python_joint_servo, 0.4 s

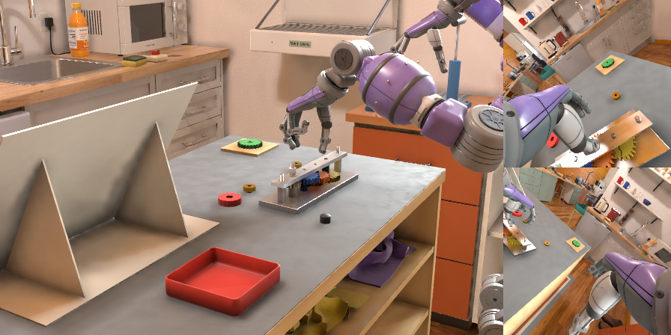R joints 156 17 -79 126 -87 100 -71, 353 38 215, 0 0 -100, 100 0 0, 96, tips 15 -12 123, 21 106 124, 4 106 125, -13 107 122. L joints 78 68 -23 101 75 -80 6, 538 367 93, 0 0 -100, -96 26 0, 52, tips 15 -13 125, 24 -80 126, 6 -80 125, -10 -40 66. Torso joints 352. Base. Camera 189 1698 489, 32 -90 -31, -94 -34 -1
right.servo_j([2.718, 0.289, -1.387, 2.197, -1.514, 1.737, -1.233])
right.gripper.move(0.096)
right.move_thumb(0.015, -0.012, 0.123)
right.move_index(0.021, 0.106, 0.124)
right.move_middle(0.004, 0.106, 0.125)
right.move_ring(-0.013, 0.107, 0.122)
left.servo_j([1.353, 1.191, -0.406, 1.771, 1.311, -1.389, 0.098])
left.gripper.move(0.052)
left.move_thumb(0.015, -0.013, 0.125)
left.move_index(0.024, -0.080, 0.126)
left.move_middle(0.006, -0.080, 0.125)
left.move_ring(-0.010, -0.040, 0.066)
torso.move(0.352)
base.move(0.000, 0.000, 0.000)

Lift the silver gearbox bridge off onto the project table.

left.servo_j([1.227, 1.315, -0.337, 1.756, 1.416, -1.302, 0.017])
left.move_index(0.024, -0.080, 0.125)
left.move_middle(0.006, -0.081, 0.125)
